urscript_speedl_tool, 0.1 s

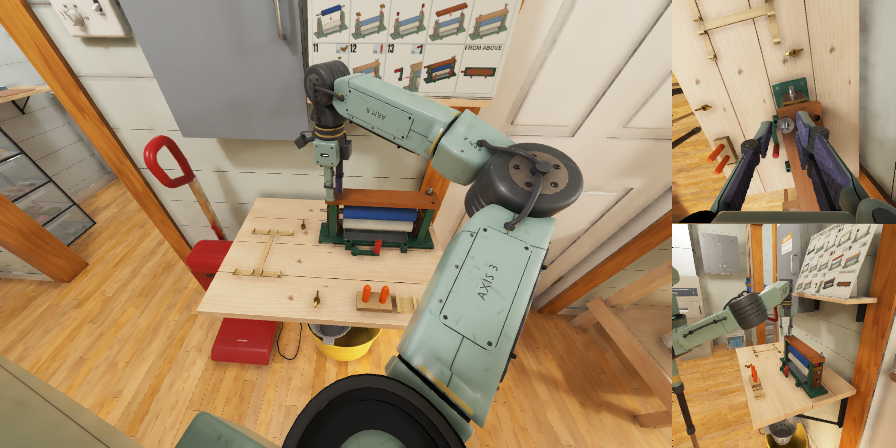R -10 346 495, 2 100 0, 29 -1 96, 31. Base. Head 21 43. Camera 540, 0 69 73, 100 0 0

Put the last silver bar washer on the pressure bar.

speedl(in_tool([-0.015, -0.130, -0.095, -0.03, 0.02, -1.08]), a=5)
rq_move(196)
set_base([0.000, 0.000, 0.00])
set_head([0.00, 0.00])
